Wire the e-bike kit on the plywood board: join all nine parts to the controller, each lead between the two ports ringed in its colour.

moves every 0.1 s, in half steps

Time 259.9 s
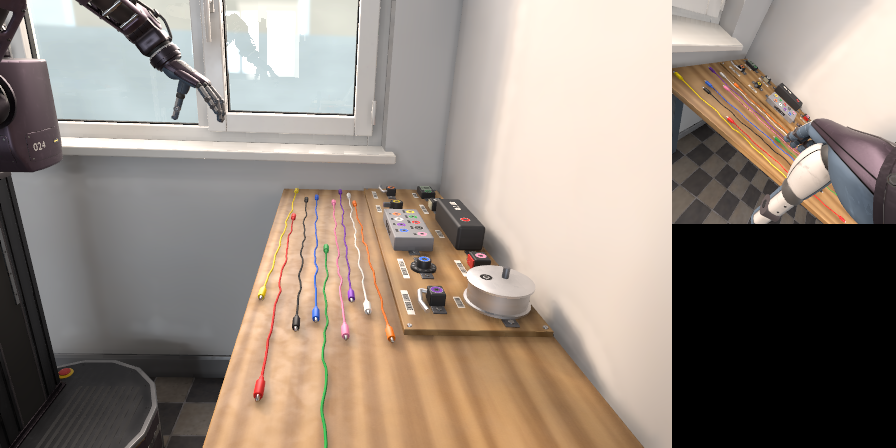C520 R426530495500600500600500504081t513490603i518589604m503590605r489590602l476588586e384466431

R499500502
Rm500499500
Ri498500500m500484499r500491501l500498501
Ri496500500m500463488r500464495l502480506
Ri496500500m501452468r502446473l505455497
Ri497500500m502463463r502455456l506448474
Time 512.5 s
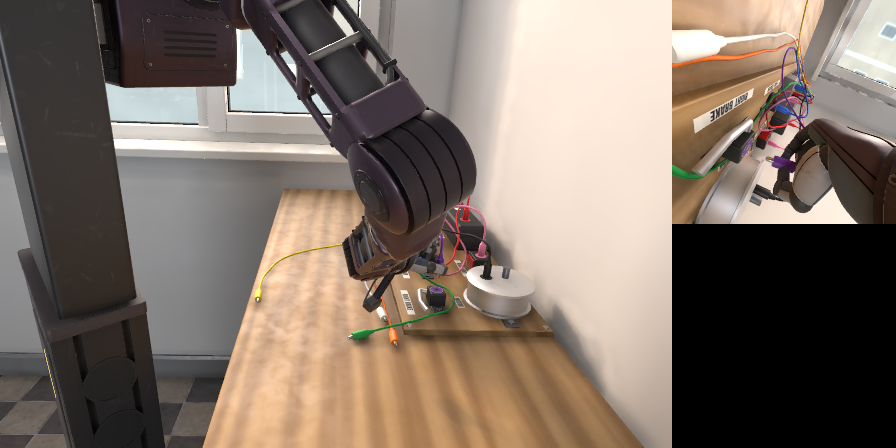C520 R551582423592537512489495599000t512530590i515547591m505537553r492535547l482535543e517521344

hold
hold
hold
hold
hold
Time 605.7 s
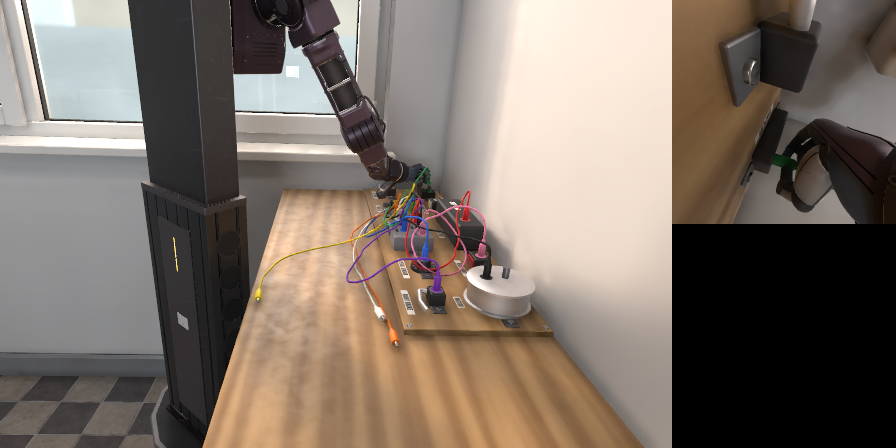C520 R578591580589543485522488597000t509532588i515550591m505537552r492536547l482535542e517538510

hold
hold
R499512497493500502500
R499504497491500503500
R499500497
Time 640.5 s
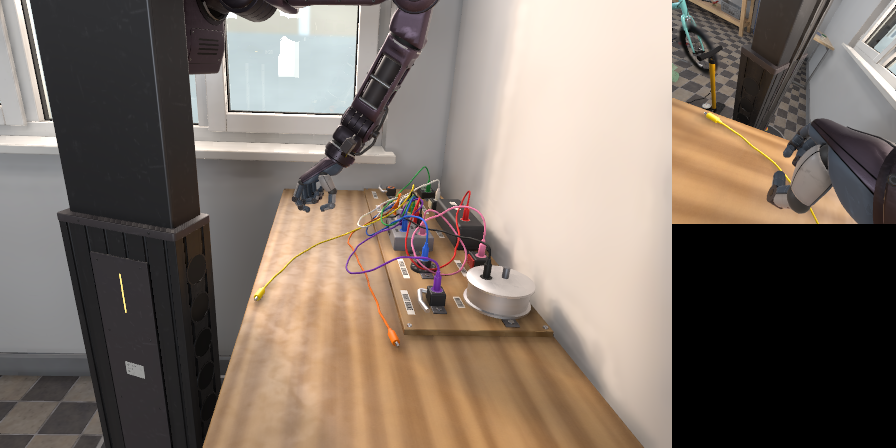C520 R490575461505596474403511522011t514523590i514556592m506537562r491534555l482533550e533470455

R411562397475484519500
R416564398478484516500
R431560413481486513500
R444554432487490508500
R464542460492494506500
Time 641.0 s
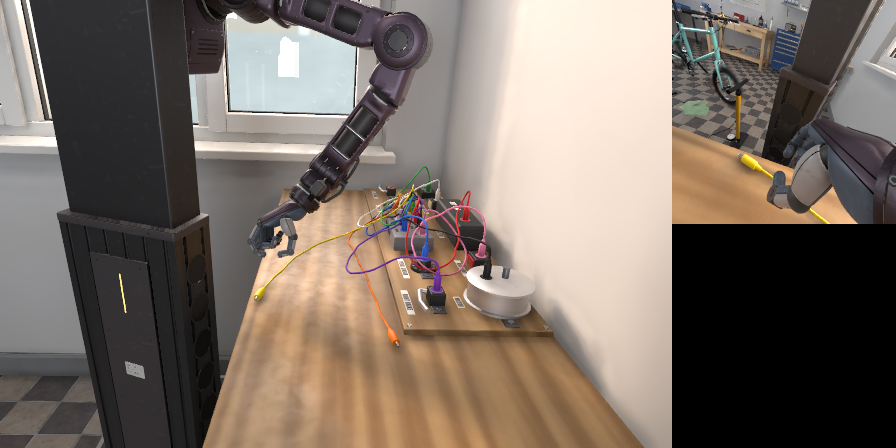C520 R473588439497591459401502510011t514523590i514556592m506537562r491534555l482533550e528493450

R481528479
R494514494
R496506499
hold
hold
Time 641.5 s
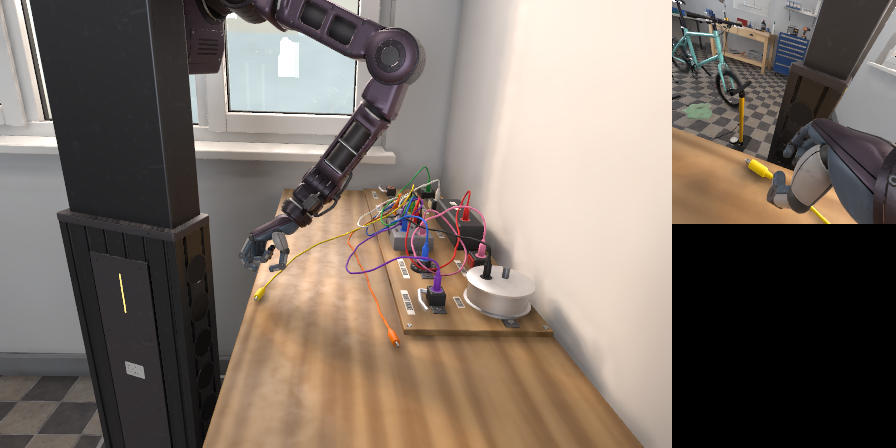C520 R469594434496590457400500508011t514523590i514556592m506537562r491534555l482533550e525497449

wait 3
R501500504
hold
hold
R497498503
hold
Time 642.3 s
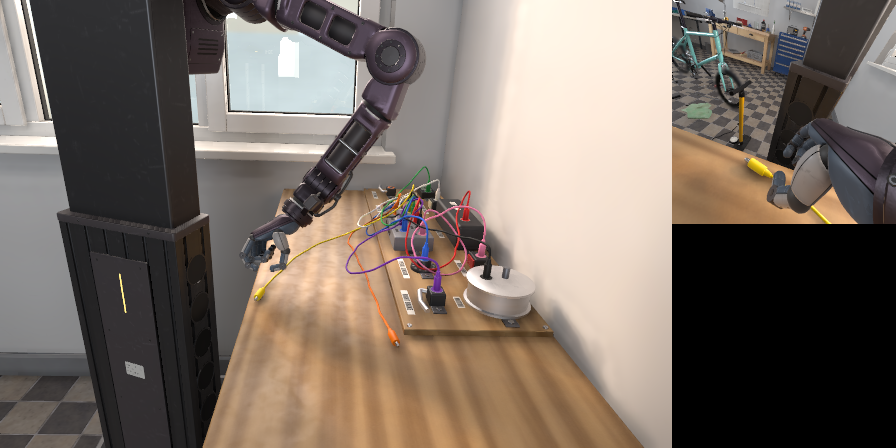C520 R469594435496590457400500508011t514523590i514556592m506537562r491534555l482533550e525497449

hold
R498506493500504500500
R495514482500508500500
R492526470498514499500
R490534463498516499500
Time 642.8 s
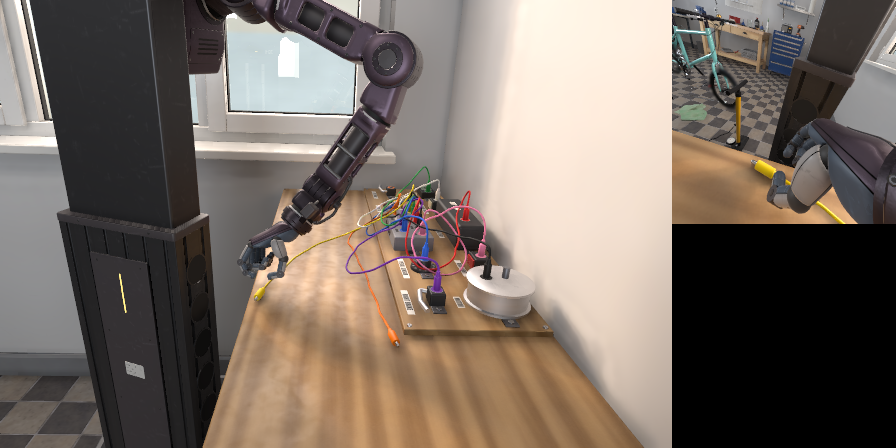C520 R469596432494590457401500513011t514523590i514556592m506537562r491534555l482533550e524499447

R493534469500514500500
R494528479
R497520491500504500500
R499512497
R499506502
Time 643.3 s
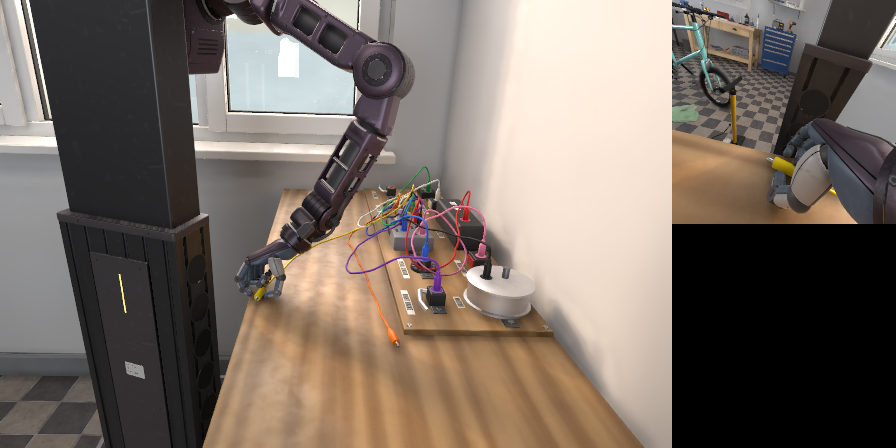C520 R468603427491590457402500520011t514523590i514556592m506537562r491534555l482533550e520504444

hold
R497502501m499500501
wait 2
R499500502m500500501
hold
Rt501505500i501495500
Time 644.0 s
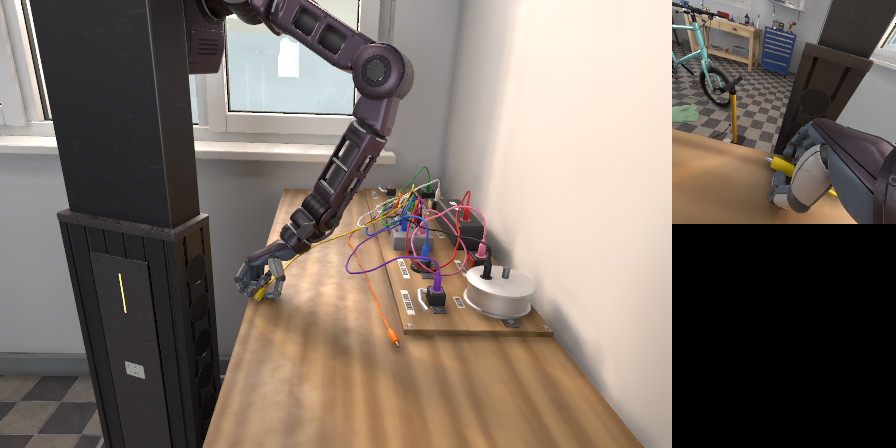C520 R468603427491590457402500520011t514523590i515556592m505536563r491534555l482533550e520504444

R499498502
Ri500495500
Rt500498500i500495500
Ri500495500
Ri501495500
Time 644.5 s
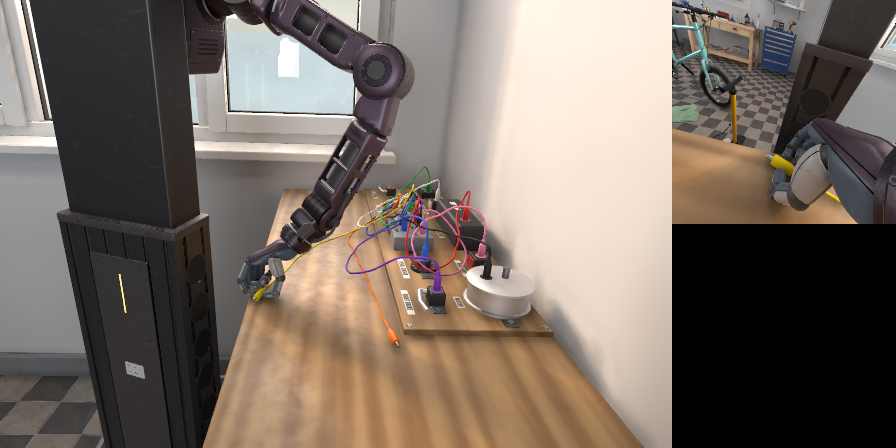C520 R468603426491590457402500520006t515525591i515549592m505537563r491534555l482533550e520504444

Ri501494500
Rt500501500i500499499
Rt501513495i502490493m500500498r500500499l500500499
Rt502523487i504482484m500500497r500500497l501500498
Rt504528480i506477478
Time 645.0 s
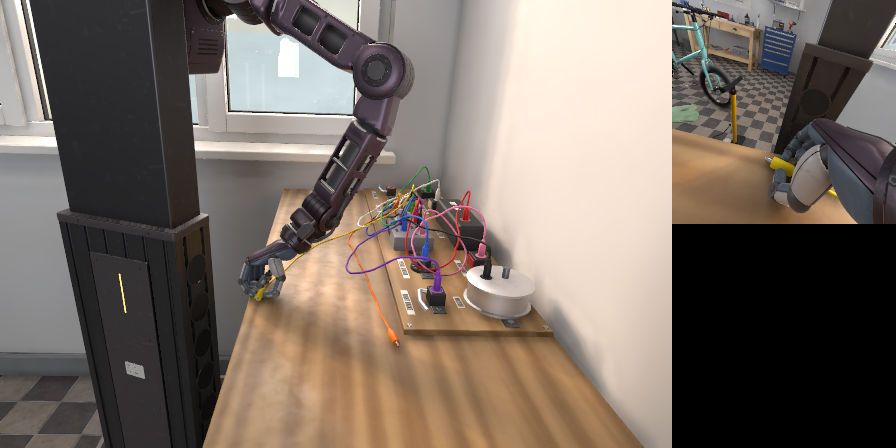C520 R468603426491590457402500520003t514526590i516546591m505537562r491534555l482533549e520504444

Rt504526482m500500497l501501498
R497496501t505527482i506476478m500500497r500500498l501500498
R497488501r500500498
R498476506m500500497r500500498l500500498
R499460510501500498500
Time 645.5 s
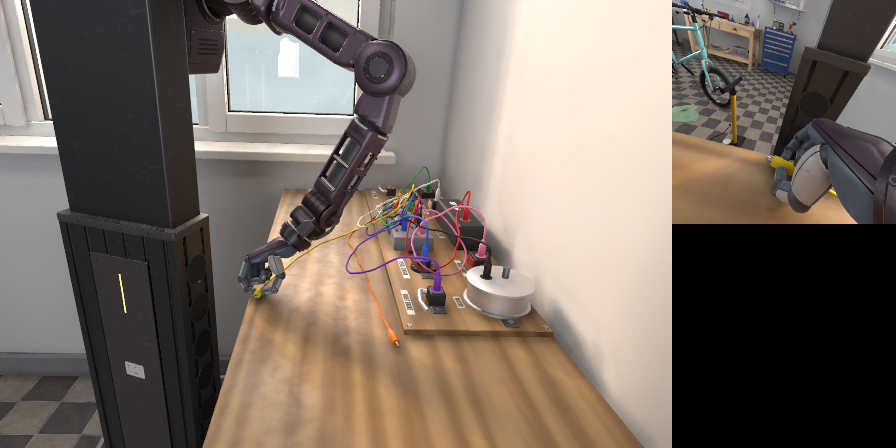C520 R468601427491590457402500520001t514528590i516547592m505537557r492534551l483533546e521502444

R506450527503502497500i507475477m500500497r500500498l500500498
R510446554506504495500
R517448585506506494500
R525450615509508490500m500501498r500501498l500501499
R532454634512512489500
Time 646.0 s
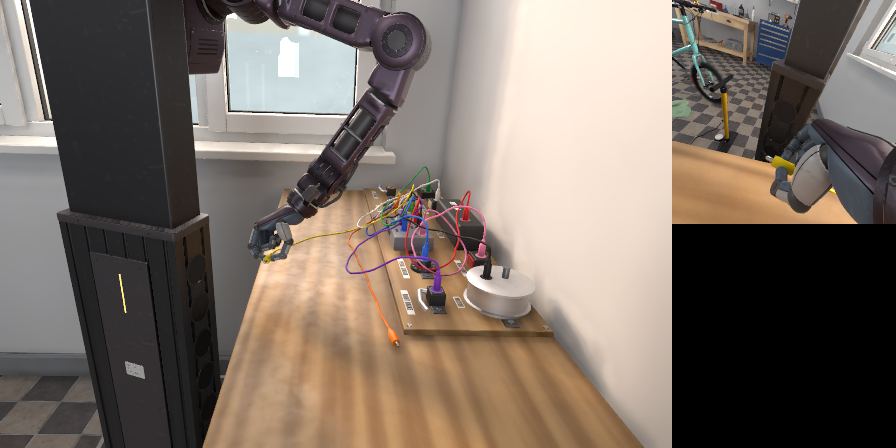C520 R472589441494592462403504523001t514528590i516547592m505537554r492534549l482533544e528490449

R534458640512514487500
R535460643515514486500
R539460644516514484500
R541462643518516483500
R545464644518518483500
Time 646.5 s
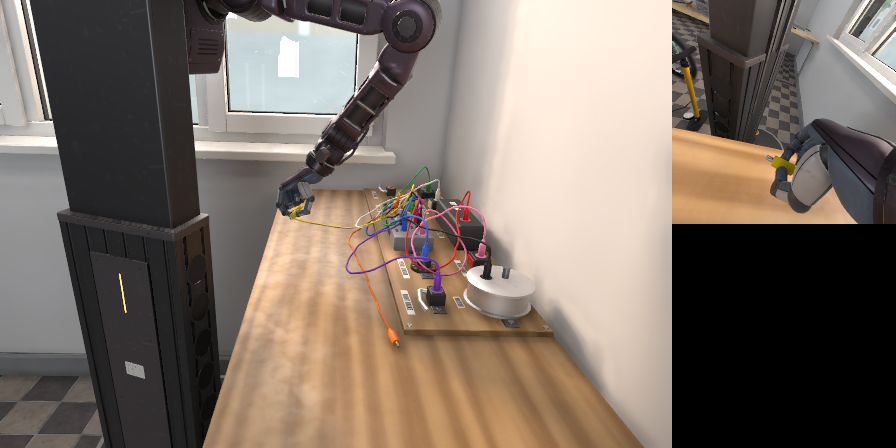C520 R482579476502596474407512535001t514528590i516547592m505538553r492535548l482534543e532482455

R546468640519520481500
R549470639522522477500
R555472639525524474500
R560476636527526473500
R568484630529530467500
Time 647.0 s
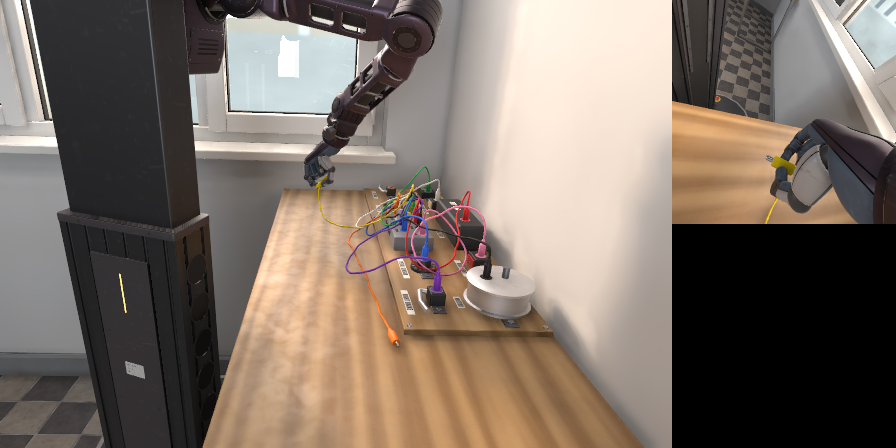C520 R495572510517598490419520555001t514528590i516547592m505538553r492535548l482534543e533484458

R574492624533534462500
R582500614537540457500
R586506600540544454500
R588514580541548448500e477572507
R588520561540548445500
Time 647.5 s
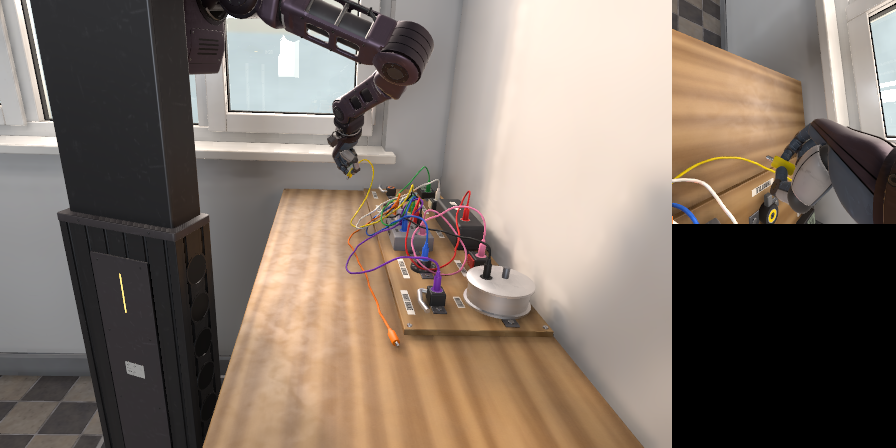C520 R516572537550586506451523584001t514528590i516547592m505538553r492535548l482534543e530497462

R584524545539548443500
R582526534539550441500
R578524526537550442500
R574522523532546443500
R568522525524538451500
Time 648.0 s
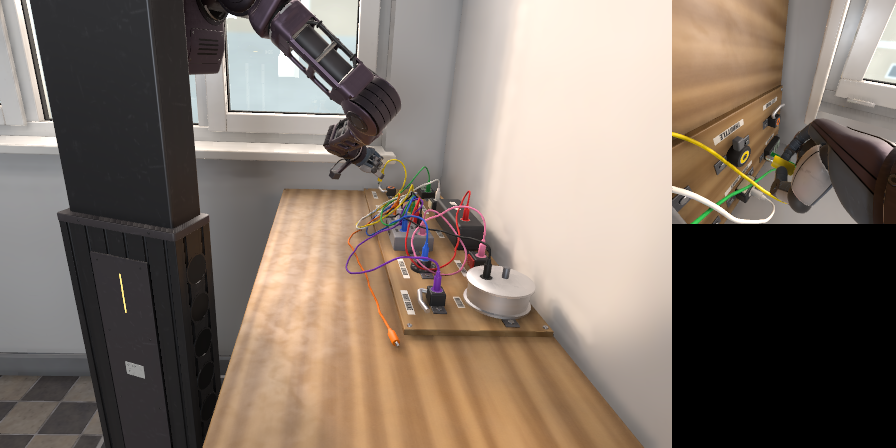C520 R536575546582557502492507599001t514528590i516547592m505538553r492535548l482534543e516521464

R557526526516528461500
R547528523510518474500
R533532516504510487500
R520528510
R507518504
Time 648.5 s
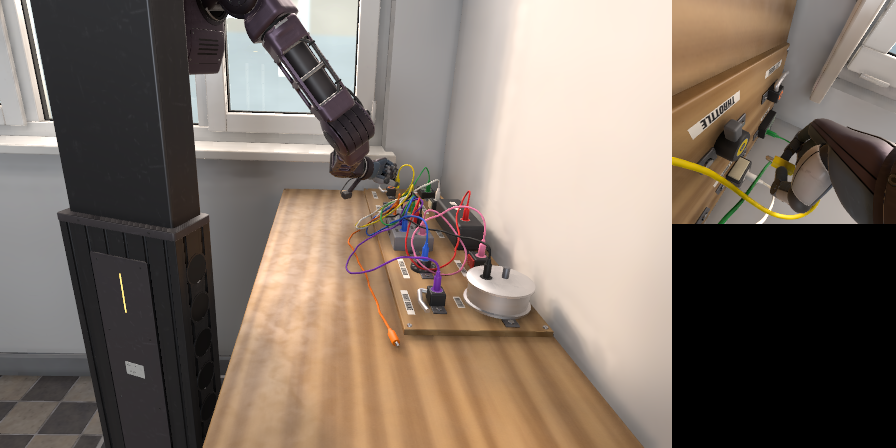C520 R549581551593537491512495599001t514528590i516547592m505538553r492535548l482534543e507531474

R500510500
R498506499
hold
hold
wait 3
R497500497
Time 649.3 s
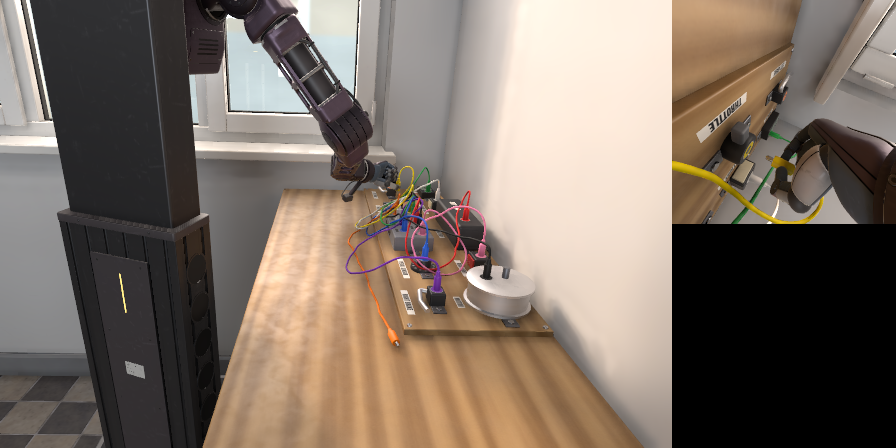C520 R550583551593537491511495599001t514528590i516547592m505538553r492535548l482534543e506532474

hold
hold
hold
R500506500499500497500
R499516502
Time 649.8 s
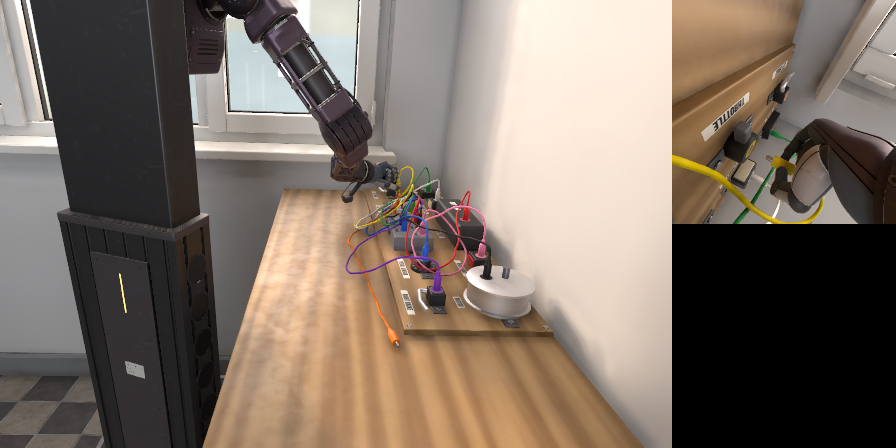C520 R550584551593536491511496599001t514528590i516547592m505538553r492535548l482534543e506532474

R499524502499500496500
R499524502499500497500
R500522500
R497516501
R498510499
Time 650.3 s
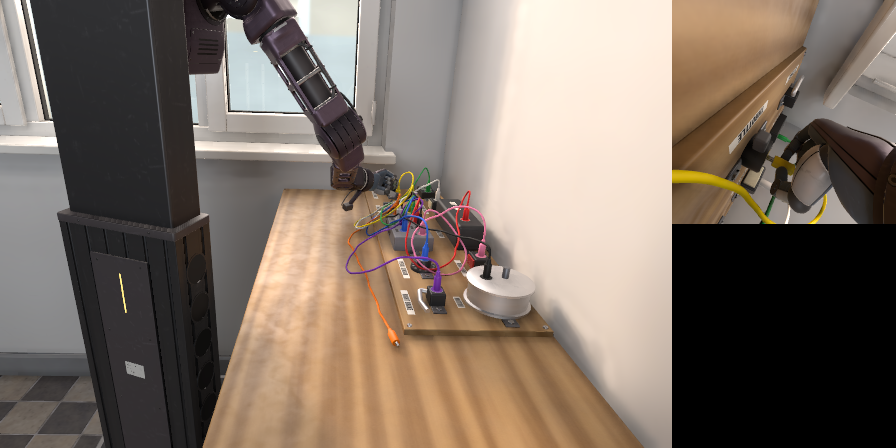C520 R550588551593534491511496599001t514528590i516546592m505538553r492535548l482534543e503534477

R498504499
R498506499
hold
hold
hold
R498506499505500497500
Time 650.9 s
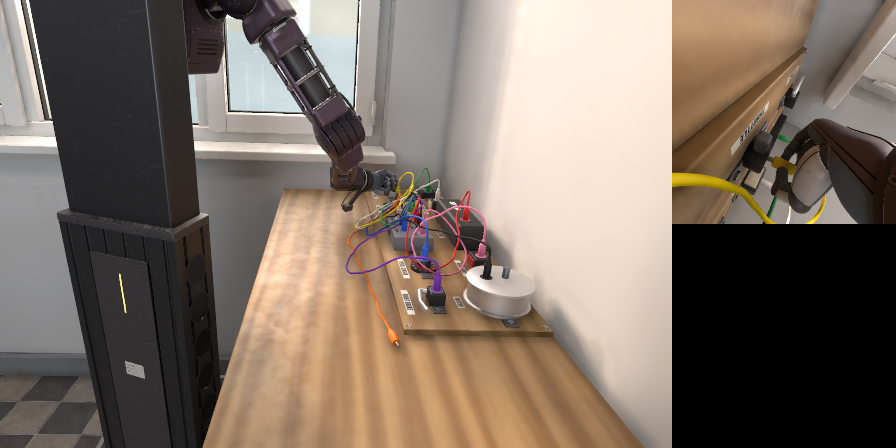C520 R550589551593534491511496599001t513528590i516547592m505538553r492535548l482534543e503534478

R499508497509500497500
R497510497509500497500
R499512496507500498500
R499516496t508525481r500501499l500501499
R499518496502500501500
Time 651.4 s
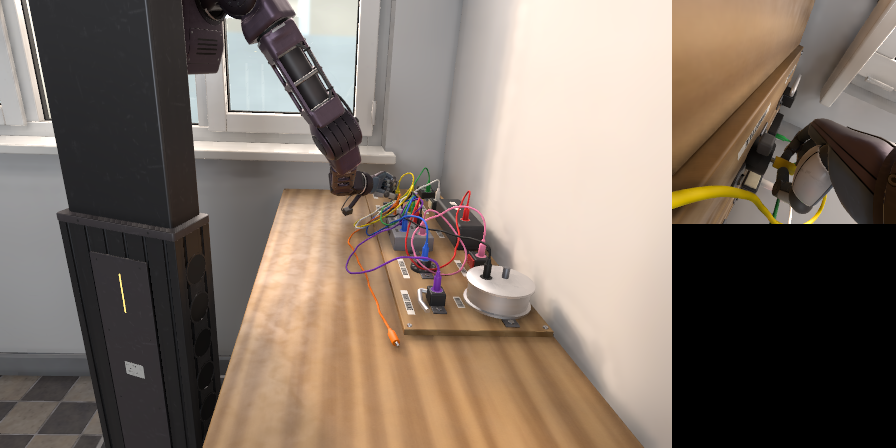C520 R550590551594533493511489599001t512529590i515547592m505538553r492535548l482534543e502535478

R497522495
R497524495t506525481
R497526495500500500500
R499522496
hold
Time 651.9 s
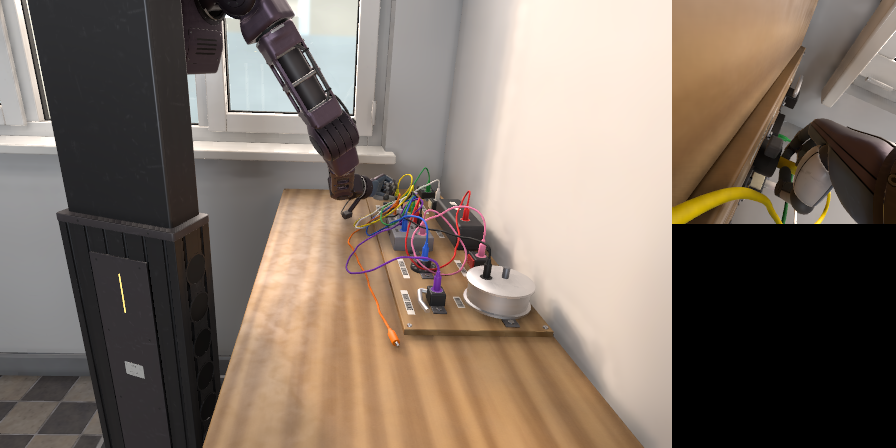C520 R549592551594532493511488599000t510530588i515548592m505538553r492536547l482535542e500536479

hold
R501508496493500502500
R501500498487500502500
R500498500
R500498500494500500500
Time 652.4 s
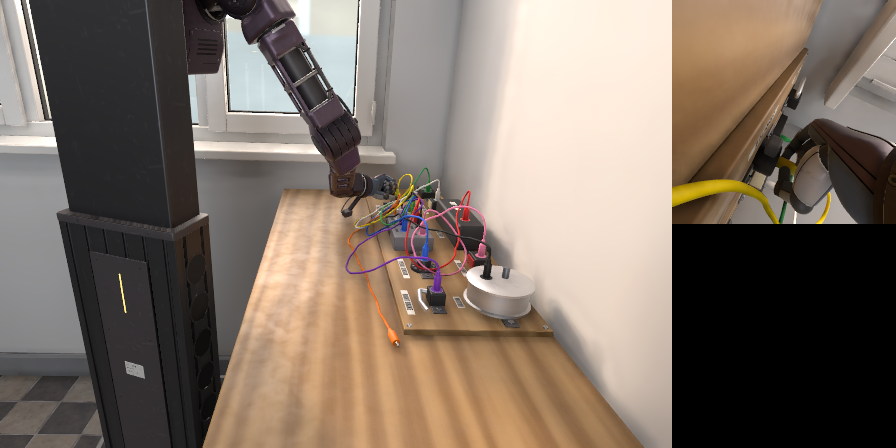C520 R550591551594533492511493599000t511530589i515548591m505538553r492536547l482535542e501535478

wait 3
Rt503514492i503484490
R501498498t499500500i500499500
Rt500498500i500502500
Rt500496500i499504500
Rt501493500i499507499m500499502r500500501l500500501
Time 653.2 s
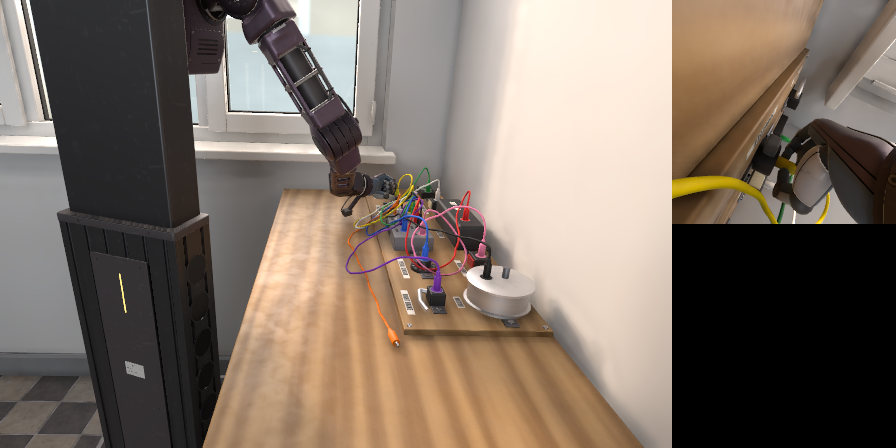C520 R550591551594533492511494599004t511527589i515551592m505538553r492536547l482535542e501535478

Rt502493501i499507499m500500505r500497503l500498504
Rt502497501m500500505r500499505l500499503
Rt502500501i500501500m500500505r500499503l501498505
Rm500500505r500500502
Rm500500502r500501503l501499503
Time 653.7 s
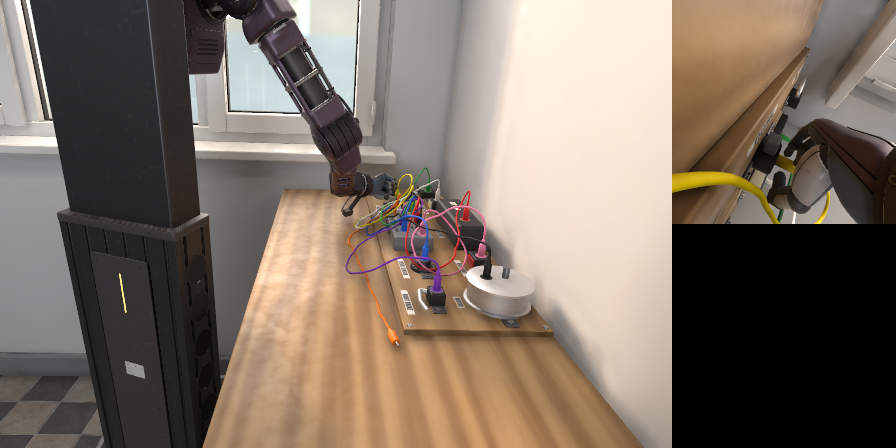C520 R550591551594533491511494599012t514522590i514557591m505537559r492534551l482533548e502535478

R496500501m500500503r500500503
R491500501m500500503l500500501
R480496502m500500503r500500502l500500501
R470488503m500500502r500500501
R458476501
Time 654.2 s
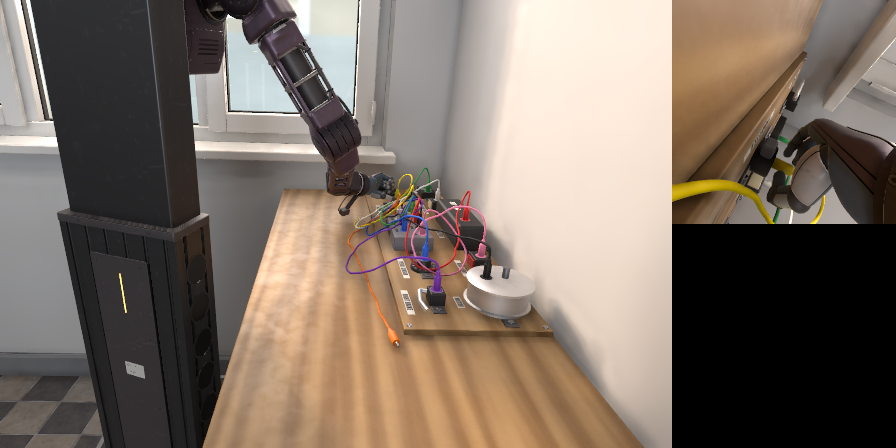C520 R547590551594533491511494599011t514523590i514556591m505537563r492534555l482532550e501535477

R448458498m500500499e508496475
R442442492497496503500m500500499
R441434482494492506500
R442440465487482515500
R445456447478470523500
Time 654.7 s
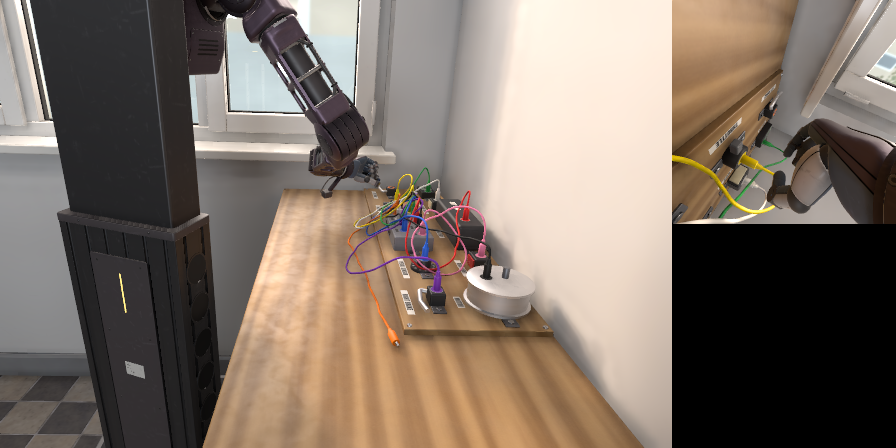C520 R534578548593538495506498600011t514523590i514556591m505537562r492534555l482532550e505532467

R451476428468460528500
R455492410460452534500
R459498395455450536500
R462498381453450538500
R465496372451452537500
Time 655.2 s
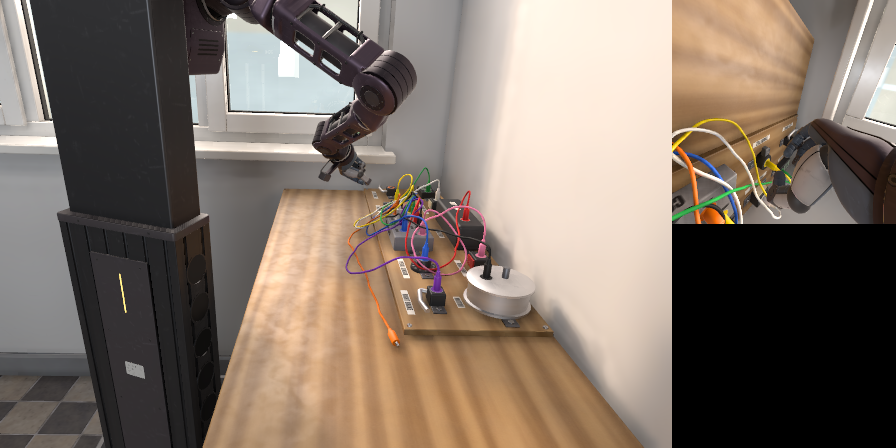C520 R523575526577562512465525590011t514523590i514556591m505537562r492534555l482532550e524504451

R469496365451454535500
R477494361452458533500
R482494358455462530500
R487494355455466530500
R489496354456466528500
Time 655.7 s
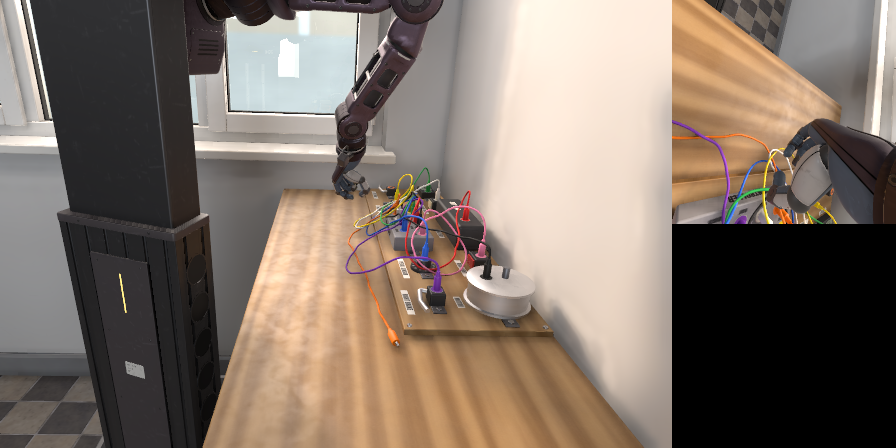C520 R516575493554584508430540559011t514523590i514556591m505537562r492534555l482532550e534469459

R496498352456468528500
R502500352458470527500
R506502353458472527500
R511506352461472525500
R513512351461472525500
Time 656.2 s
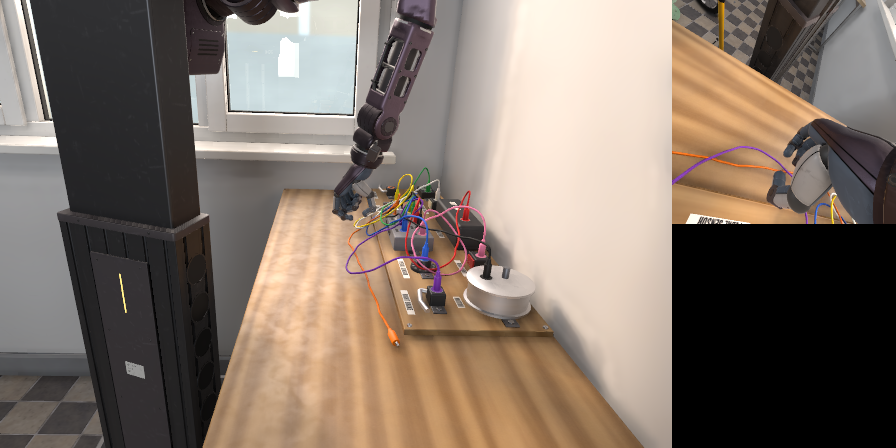C520 R515575461536593491412537528011t514523590i514556591m505537562r492534555l482532550e533460457

R516518354462472528500
R520522355464470529500
R525528359466470529500
R530534365466472527500
R533542368469472526500
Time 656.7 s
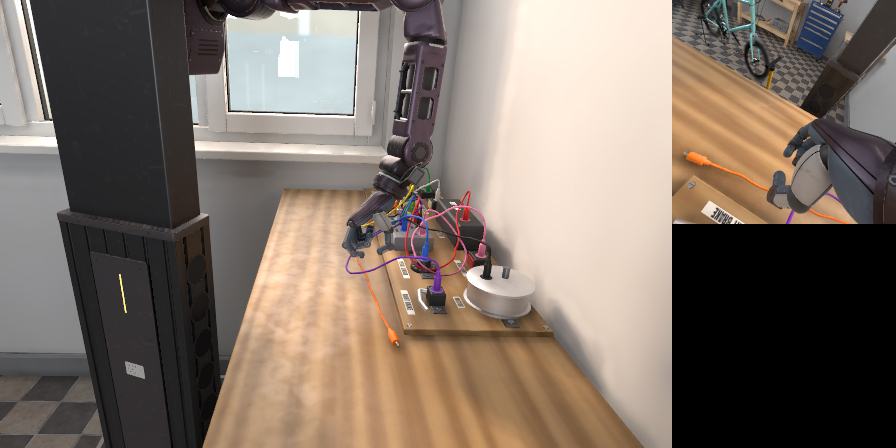C520 R520581423518594470402517494011t514523590i514556591m505537562r492534555l482532550e532472452

R530546384472474523500
R525550407477478520500
R517544438485484514500
R510532468492490506500
R506518487496496501500
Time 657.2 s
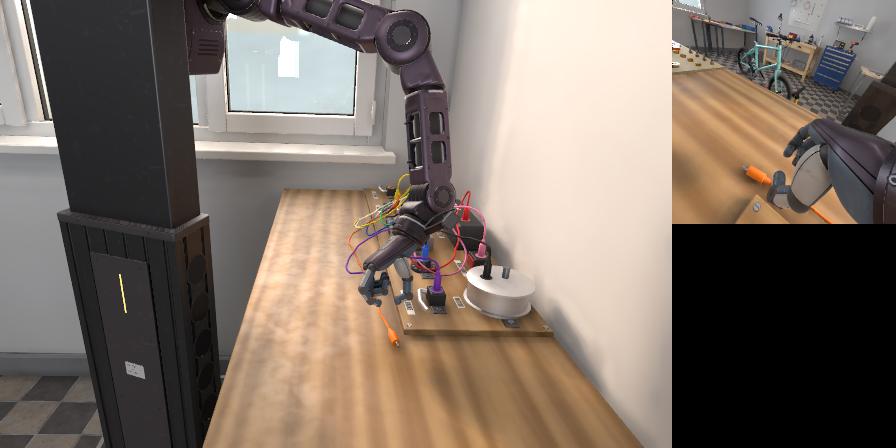C520 R525591402510590458403500477011t514523590i514556591m505537562r492534555l482532550e528492451

R503510497
R502504501
hold
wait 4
R499498504
hold
